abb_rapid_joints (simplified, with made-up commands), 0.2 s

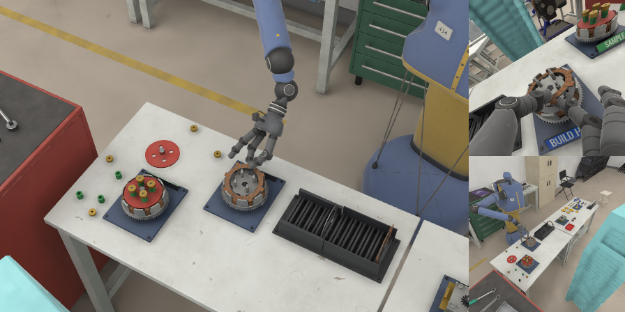R joints 106 53 -120 117 -25 -37 -116, 900 -228 118, 81 20 -56, -8 -89 -44, 42, tips 0 -2 173, 15 103 172, -15 22 177. Torso joints 588. Base. Camera 1785 642 1749, -42 -45 -79, -71 71 -3
MoveAbsJ [106.5,53.4,-120.5,116.8,-25.3,-36.7,-116.3], v10, fine, tool0;
g_MoveTo 42.1;
Set_thumb [0.0,-2.0,172.9];
Set_index [15.2,103.0,172.3];
Set_middle [-15.2,22.3,176.6];
Set_torso [588.3];
Set_base [0.0,0.0,0.0];

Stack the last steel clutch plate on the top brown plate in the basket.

MoveAbsJ [107.1,54.6,-120.7,118.8,-25.8,-37.4,-116.1], v80, fine, tool0;
g_MoveTo 42.0;
Set_thumb [0.0,-2.6,173.1];
Set_index [15.2,103.1,172.2];
Set_middle [-15.2,22.8,176.2];
